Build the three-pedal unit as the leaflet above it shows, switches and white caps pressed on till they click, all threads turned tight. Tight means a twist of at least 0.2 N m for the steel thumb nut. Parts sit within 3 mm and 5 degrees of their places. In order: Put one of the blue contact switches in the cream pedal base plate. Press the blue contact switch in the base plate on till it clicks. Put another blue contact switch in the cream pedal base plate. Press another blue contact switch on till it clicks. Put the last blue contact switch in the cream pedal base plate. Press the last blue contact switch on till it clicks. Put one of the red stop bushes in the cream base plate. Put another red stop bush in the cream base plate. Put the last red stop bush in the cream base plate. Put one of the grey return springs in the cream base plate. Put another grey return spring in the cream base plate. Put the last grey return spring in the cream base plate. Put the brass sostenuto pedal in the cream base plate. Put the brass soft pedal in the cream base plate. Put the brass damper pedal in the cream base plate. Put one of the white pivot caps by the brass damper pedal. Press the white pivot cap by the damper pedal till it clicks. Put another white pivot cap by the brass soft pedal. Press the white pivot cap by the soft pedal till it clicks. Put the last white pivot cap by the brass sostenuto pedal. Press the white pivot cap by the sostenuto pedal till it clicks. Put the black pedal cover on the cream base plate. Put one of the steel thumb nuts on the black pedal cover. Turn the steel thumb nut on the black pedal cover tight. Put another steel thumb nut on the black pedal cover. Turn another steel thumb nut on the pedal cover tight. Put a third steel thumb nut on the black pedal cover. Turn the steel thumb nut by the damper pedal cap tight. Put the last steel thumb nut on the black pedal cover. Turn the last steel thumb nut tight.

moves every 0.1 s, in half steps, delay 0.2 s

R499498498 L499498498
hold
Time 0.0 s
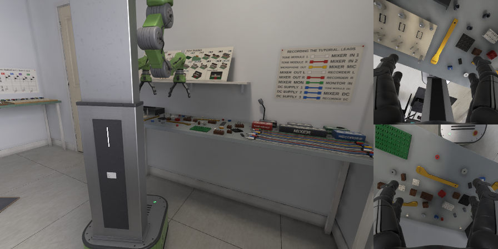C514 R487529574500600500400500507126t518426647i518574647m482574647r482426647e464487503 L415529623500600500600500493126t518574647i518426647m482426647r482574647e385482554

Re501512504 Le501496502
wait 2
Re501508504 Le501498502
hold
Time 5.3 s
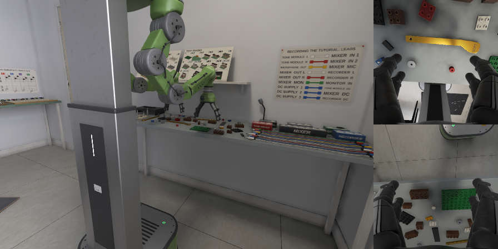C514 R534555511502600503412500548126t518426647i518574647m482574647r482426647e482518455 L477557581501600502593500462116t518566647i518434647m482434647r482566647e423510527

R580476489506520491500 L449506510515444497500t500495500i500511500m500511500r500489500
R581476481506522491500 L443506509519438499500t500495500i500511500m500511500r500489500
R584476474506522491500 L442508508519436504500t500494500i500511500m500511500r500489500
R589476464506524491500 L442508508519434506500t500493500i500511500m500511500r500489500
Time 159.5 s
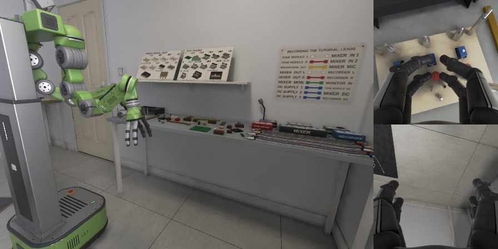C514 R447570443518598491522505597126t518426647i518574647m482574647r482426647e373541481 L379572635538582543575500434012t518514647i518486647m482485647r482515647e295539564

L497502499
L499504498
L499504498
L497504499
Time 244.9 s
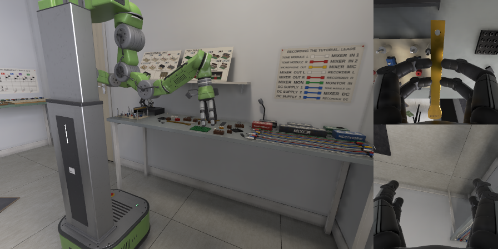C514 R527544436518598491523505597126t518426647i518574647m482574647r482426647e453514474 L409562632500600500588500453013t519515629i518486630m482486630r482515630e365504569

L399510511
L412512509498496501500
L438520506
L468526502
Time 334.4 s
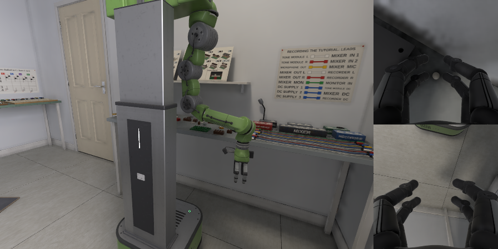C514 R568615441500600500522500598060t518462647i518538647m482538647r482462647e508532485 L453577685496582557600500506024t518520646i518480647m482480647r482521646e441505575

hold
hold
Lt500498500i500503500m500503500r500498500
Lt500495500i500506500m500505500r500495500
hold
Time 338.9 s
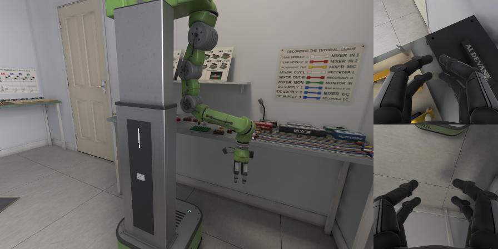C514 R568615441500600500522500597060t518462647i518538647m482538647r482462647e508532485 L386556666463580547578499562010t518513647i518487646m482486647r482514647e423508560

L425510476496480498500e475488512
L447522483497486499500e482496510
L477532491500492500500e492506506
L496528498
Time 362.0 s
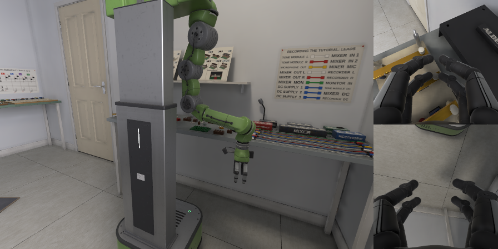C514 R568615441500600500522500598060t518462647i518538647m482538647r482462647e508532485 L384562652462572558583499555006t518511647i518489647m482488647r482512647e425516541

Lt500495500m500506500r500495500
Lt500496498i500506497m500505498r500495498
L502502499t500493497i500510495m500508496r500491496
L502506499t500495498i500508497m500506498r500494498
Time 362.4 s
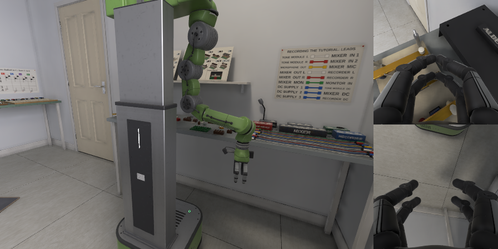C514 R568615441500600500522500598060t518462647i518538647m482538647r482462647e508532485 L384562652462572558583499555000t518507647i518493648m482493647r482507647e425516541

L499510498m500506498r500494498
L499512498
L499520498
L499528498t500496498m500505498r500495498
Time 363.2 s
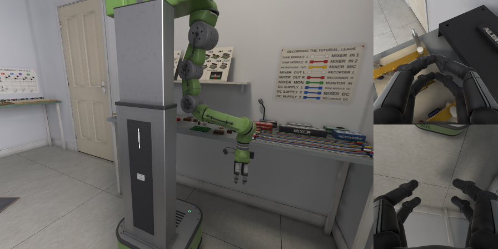C514 R568615441500600501522500598060t518462647i518538647m482538647r482462647e508532485 L385564653462571559583499555000t518506647i518494647m482493646r482506646e425517541

hold
hold
L499536496t500497498
L499524496
L499508496i500505497
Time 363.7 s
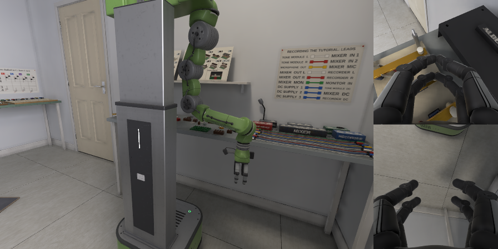C514 R568615441500600501522499598060t518462647i518538647m482538647r482462647e508532485 L385564653461571560583499555000t518506647i518494647m482492646r482505645e425517541

L499490496
L498480497
L499468498
Re500500500 L501454497i500504498m500505498e500480500
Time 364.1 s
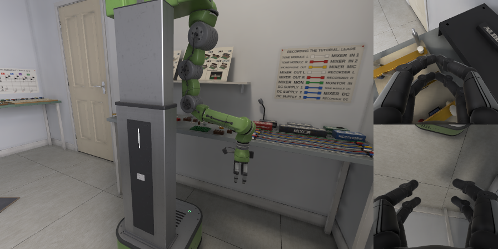C514 R568615441500600500522500597060t518462647i518538647m482538647r482462647e508532485 L385563652462572558583499555000t518507646i518494647m482493646r482506646e425517541

L501444497t500497498
L501452497r500496498
L500470500
L500484500t500498499
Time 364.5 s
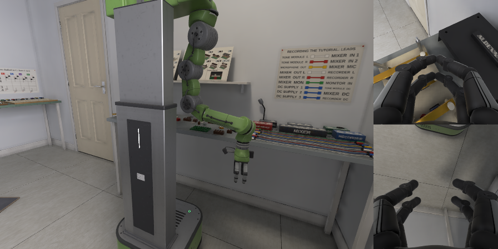C514 R568615441500600500522500598060t518462647i518538647m482538647r482462647e508532485 L384554652462572558583499555000t518507646i518494646m482493646r482506646e425513541

hold
hold
Lm500504498
hold
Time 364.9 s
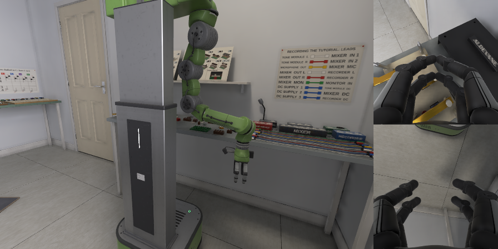C514 R568615441500600500522500598060t518462647i518538647m482538647r482462647e508532485 L385550652462572558583499555000t518507646i518494646m482493646r482506646e425512541

B499504500
B498510500
B496518500
L493504500500500500500 B494526500
B493534500
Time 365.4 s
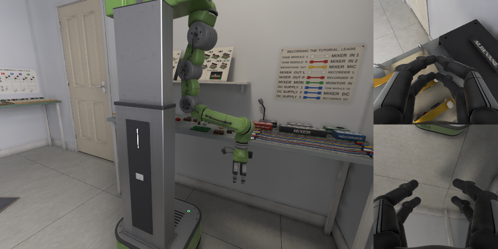C514 R566615442500600500522500598060t518462647i518538647m482538647r482462647e506532485 L383550653462572558583500555000t518507646i518494646m482493646r482506646e423512542

L493502500 B492540500
B490545499
Lr500497498 B488550499
B488555500
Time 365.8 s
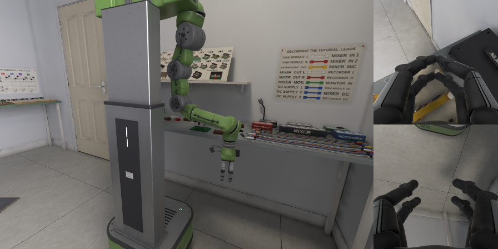C514 R550615446500600500522500597060t518462647i518538647m482538647r482462647e492532489 L367550657462572558583500556000t518507646i518494646m482493646r482506646e409512545

B487560500
B486563499
B485565499
Lt500498499 B486566500
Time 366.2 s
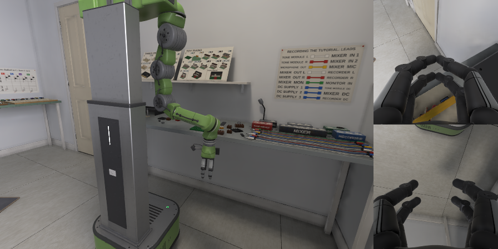C514 R526615451500600500522500597060t518462647i518538647m482538647r482462647e469532494 L343550662462572558583500555000t518507646i518494646m482494646r482506646e386512550

B486567500
Li500503499 B485567500
B485566499
B486563499
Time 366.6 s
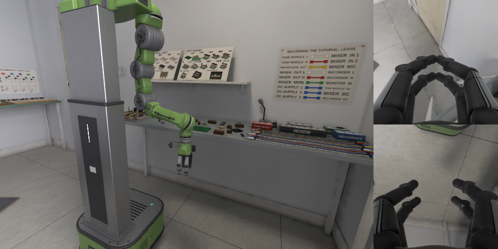C514 R497615457500600500523500597060t518462647i518538647m482538647r482462647e441532500 L314550669462572558583500555000t518507646i518494646m482494646r482506646e358512557

B487560500
B487556500
Li500504498m500503498 B489552500
B490547499
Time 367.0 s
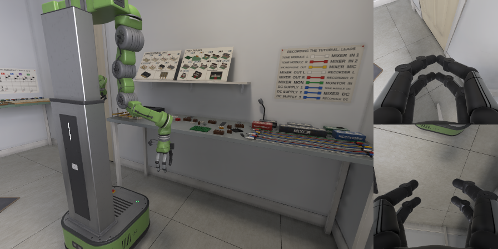C514 R470614463500600500523500597060t518462647i518538647m482538647r482462647e413532507 L288550675462572558583499555000t518507646i518494646m482494646r482506646e331512563

B491541499
B492534500
B494527500
B496520500
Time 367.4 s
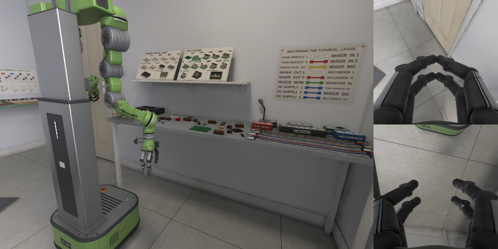C514 R451614468500600500523500597060t518462647i518538647m482538647r482462647e393532511 L269551680462572558584499555000t518507646i518494646m482493646r482506646e311512568

B497513500
hold
hold
hold
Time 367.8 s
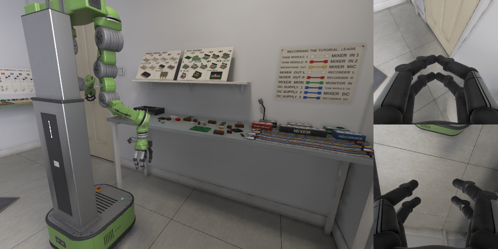C514 R443614470500600500523500597060t518462647i518538647m482538647r482462647e384532513 L261551682462572558584499555000t518507646i518494646m482493646r482506646e301512570

Lt500503501i500498501m500498501r500502501
Lt500524506i500472507m500476506r500524506
Lt500559504i500441504m500436502r500559504
Lt500579488i500416487m500415487r500584488
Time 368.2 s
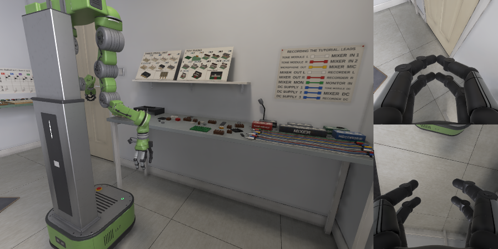C514 R444615469500600500523500597060t518462647i518538647m482538647r482462647e384532513 L262550682462572558584500555000t518509647i518493647m482492646r482507646e301512570

Lt500568476i500434481r500566483
Lt500537480i500460480m500464482r500540481
Lt500516487i500481486m500483487r500520486
Li500489492r500511491
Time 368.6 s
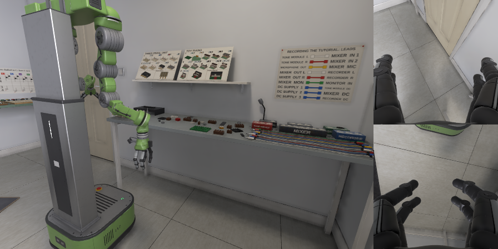C514 R443615470500600500523500597060t518462647i518538647m482538647r482462647e384532513 L261550682462572558584500555126t518593636i518411640m482409639r482588640e301512570

hold
hold
L512498499500502500500t500488509i500503502m500502501r500498501
L524498500503506501500t500487510i500510505m500510505r500490505
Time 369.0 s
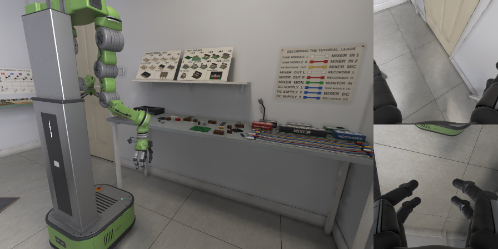C514 R443615469500600500523500597060t518462647i518538647m482538647r482462647e384532513 L261550682462572558584500555126t518602627i518397629m482398629r482602629e301512570

L547498502504510502500t500487509i500512507m500513508r500487508
L569500502505514504500t500488508m500511506r500489506
L588498505508518504500t500494504i500506503m500510507r500489507
L601498506508522504500t500496502i500509505r500494504
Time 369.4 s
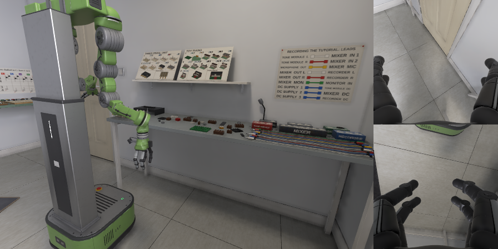C514 R443615470500600500523500597060t518462647i518538647m482538647r482462647e384532513 L269550682464571561586500550126t518589637i518409637m482408635r482592635e302513568

L608498506509522503500t500497502m500505504r500496503
L610500505508522502500i500506504m500506504r500496503
L611500507508524502500i500504503r500496503
L609500508508524502500t500499500i500504502m500507503r500495502
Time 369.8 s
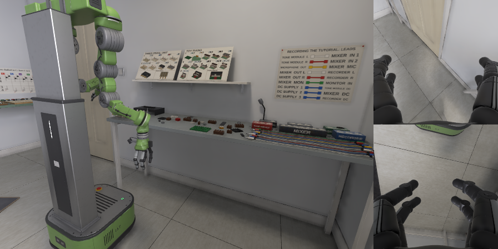C514 R443615469500600500523500597060t518462647i518538647m482538647r482462647e384532513 L291550684472566570593500537126t518582642i518417641m482416641r482584640e306515563

L608500506511524502500t500489504i500519507m500520507r500481507
L608500506511524502500t500499500i500504502m500504501r500496502
L610500505510524500500t500490504i500514505m500513504r500486505
L608498506509524499500t500505498i500491496m500489496r500509497
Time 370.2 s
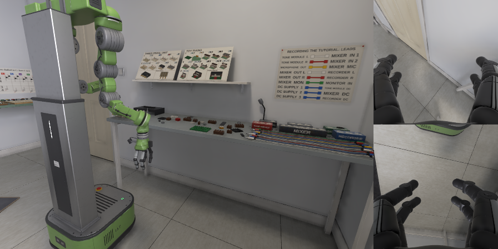C514 R443615469500600500523500597060t518462647i518538647m482538647r482462647e384532513 L315550685483560578598500521126t518576645i518428646m482429647r482573646e308516561

L607500507509524499500r500508497
L609500508510526500500
L609500508510526500500i500495498
L608498506509524499500t500501500
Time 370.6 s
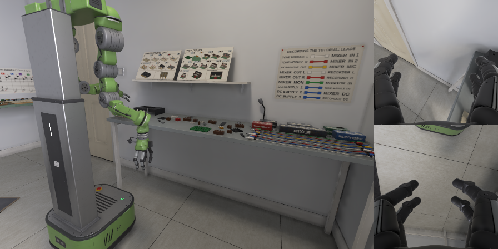C514 R443615469500600500523500597060t518462647i518538647m482538647r482462647e384532513 L339550687497555584600500504126t518579643i518423644m482422645r482578644e311518562

L608498506511524498500
L608500506511524498500
L607500507508524497500
L607498507508526497500
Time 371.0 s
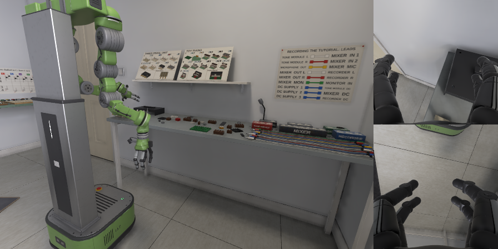C514 R443615469500600500523500597060t518462647i518538647m482538647r482462647e384532513 L363550688512548587599500487126t518580643i518420643m482420644r482580643e316518567

L607498507509526496500
L604500507509524496500
L595500508509522496500
L582504507508520497500
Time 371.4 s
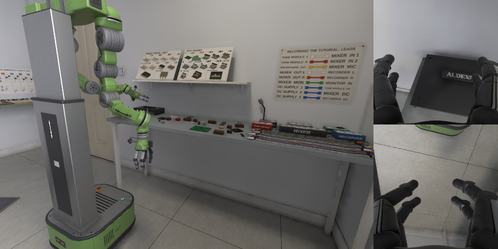C514 R443615470500600500523500597060t518462647i518538647m482538647r482462647e384532513 L387550689528542586595500470126t518580643i518420643m482420643r482580643e323518572

L558512504505514497500
L533518502502508496500
L510520500
L500516500500502500500
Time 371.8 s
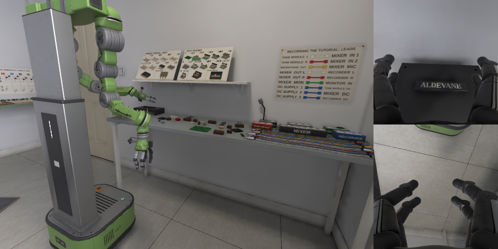C514 R444615470500600500523500597060t518462647i518538647m482538647r482462647e384532513 L403552690538538584591500459126t518580643i518420643m482420643r482580643e331516578

hold
L497502499
hold
hold
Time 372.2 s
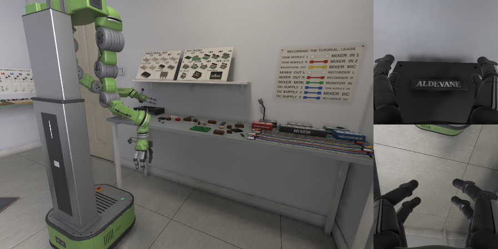C514 R443615469500600500523500597060t518462647i518538647m482538647r482462647e384532513 L404555690539538584590500457126t518580643i518420643m482420643r482580643e331517579

hold
hold
L497498499
L494498499
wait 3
L504498499
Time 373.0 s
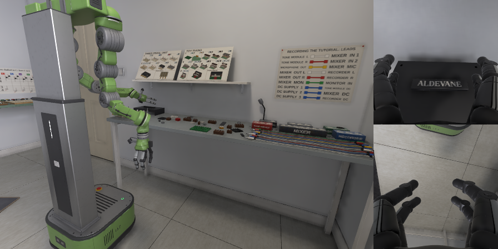C514 R443615469500600500523500597060t518462647i518538647m482538647r482462647e384532513 L404554691539538584590500457126t518580643i518420643m482420643r482580643e331517579

L512502499
L512514499
L508528497
L503532498
L499532498
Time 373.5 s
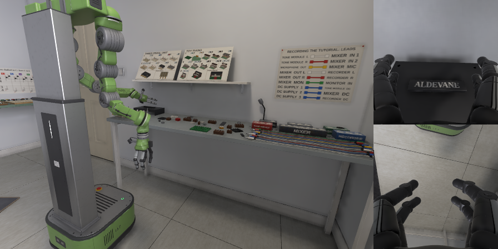C514 R443615469500600500523500597060t518462647i518538647m482538647r482462647e384532513 L406556691539538584591500458126t518580643i518420643m482420643r482580643e333517580

L497524499
L497514499
L499506498
L499500498
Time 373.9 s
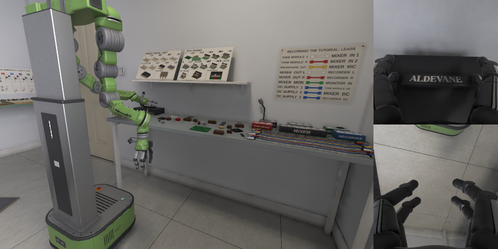C514 R443615469500600500523500597060t518462647i518538647m482538647r482462647e384532513 L406563691539538584591500458126t518580643i518420643m482420643r482580643e334518581

hold
Lt500496502i500502501m500504502r500497501
Lt500490503i500508503m500510503r500491503
Lt500487503i500511503m500513503r500488503
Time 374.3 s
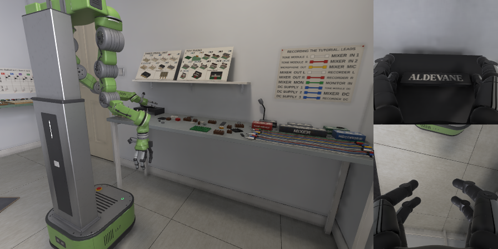C514 R443615469500600500523500597060t518462647i518538647m482538647r482462647e384532513 L406564691539538584590500457126t518580643i518420643m482420643r482580643e334519581

Lt500491502r500491502
Li500507501m500502500r500498501
hold
Lt500502500i500505501m500507502r500492502
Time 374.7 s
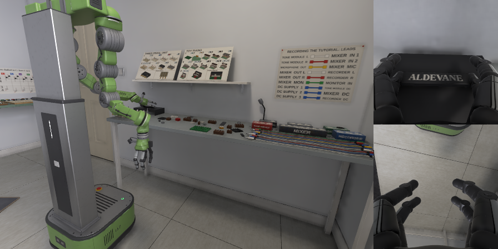C514 R444615469500600500523500597060t518462647i518538647m482538647r482462647e384532513 L406564691539538584590500457121t518567647i518430646m482430646r482572645e334519581

Lt500498502i500520504m500523505r500475505
Lt500485504i500537503m500541504r500457504
Lt500478504i500542500m500549502r500451502
Lt500485502i500526499m500544502r500455503
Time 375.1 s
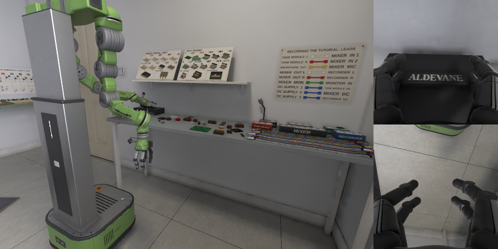C514 R443615469500600500523500597060t518462647i518538647m482538647r482462647e384532513 L406564691539538584590500457107t518567648i518443649m482430646r482570646e334518581

Lt500512496i500469497m500503501r500496501
Lm500504501r500495501
Lm500505501r500494501
Lm500507502r500492502
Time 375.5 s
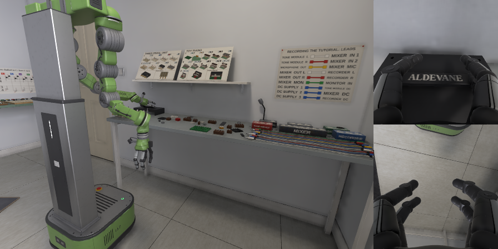C514 R444615469500600500523500597060t518462647i518538647m482538647r482462647e384532513 L406564691539538584591500457085t518558649i518457651m482429646r482571645e334519581

Lm500508502r500491503
Lm500509502r500490503
L497488499m500510502r500489503
L497476499m500511502r500488503
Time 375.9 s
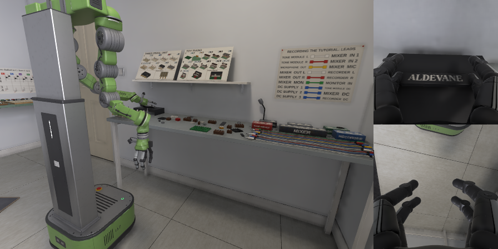C514 R444615469500600500523500597060t518462647i518538647m482538647r482462647e384532513 L406564691539538584591500458116t518567647i518434647m482429645r482572645e334519581

L499458498r500487503
L499450498m500512503r500486503
L499454498m500513503r500485503
L499466498m500514504
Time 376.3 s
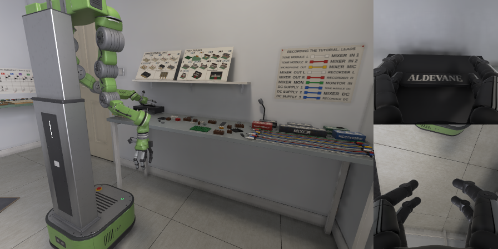C514 R444615470500600500523500597060t518462647i518538647m482538647r482462647e384532513 L406558691539538584591500457116t518567647i518434647m482429645r482571645e333517581

L499482498m500515504r500484504
Lm500516504r500484504
Lm500517505r500483504
Lm500518505r500482504
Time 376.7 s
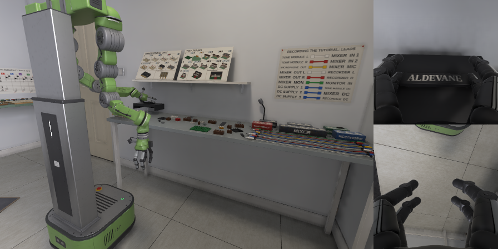C514 R443615469500600500523500597060t518462647i518538647m482538647r482462647e384532513 L406553691539538584590500457116t518567647i518434647m482429645r482570645e333516580

Lm500519505
L499492498m500520504r500481504
L499482498m500521504r500480504
L496466493m500522504r500479505
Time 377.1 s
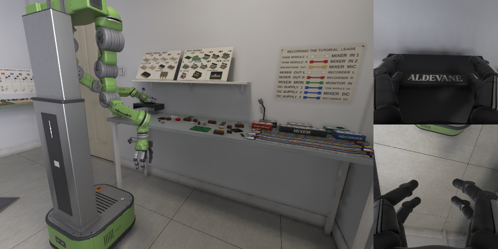C514 R443615470500600500523500597060t518462647i518538647m482538647r482462647e384532513 L406553691539538584591500457117t518567647i518434647m482429645r482570645e333516580

L491448487m500522504
L483442468m500523504r500478505
L472446444m500523504r500476505
L463462424m500524504
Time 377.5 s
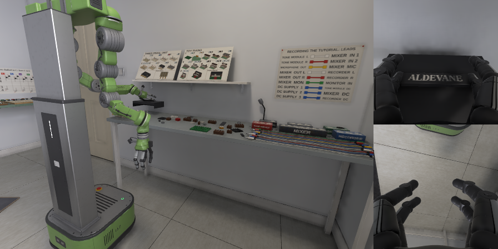C514 R444615470500600500523500597060t518462647i518538647m482538647r482462647e384532513 L405545689539538584590500457117t518567647i518434647m482430645r482571645e331515578

L458478413502502499500r500475505
L453492406m500525505r500474505
L451498407m500526505r500473505
L453500406r500472505
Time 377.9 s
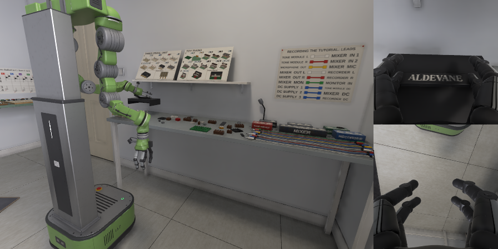C514 R443615469500600500523500597060t518462647i518538647m482538647r482462647e384532513 L397538672541537583590500456117t518567647i518434647m482430645r482571646e321517565

L453500406500500500500m500528504r500472504
L454504408500502500500r500471504
L457508415m500529504
L466522432m500530504r500470504
